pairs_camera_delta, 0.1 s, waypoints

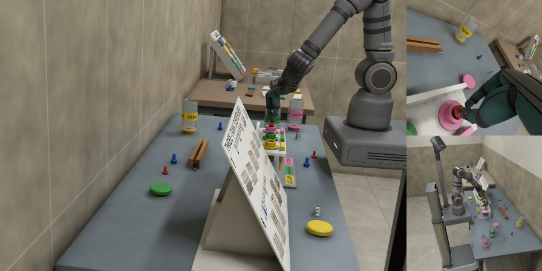R 215 -60 1577, -6 95 29, -37 -29 88, 0, tips 13 29 104, 14 44 106, 5 37 58. Base. Camera 539, 6 -96 -29

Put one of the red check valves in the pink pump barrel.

position x=+0 y=+8 z=+2 rotation rx=-0.1 ry=+0.0 rz=-0.1 thumb thumb_x=+1 thumb_y=+5 thumb_z=-1 index index_x=+1 index_y=-6 index_z=-2 middle middle_x=+0 middle_y=+0 middle_z=+0 | base forward=+1 left=+1 turn_left=+0.0
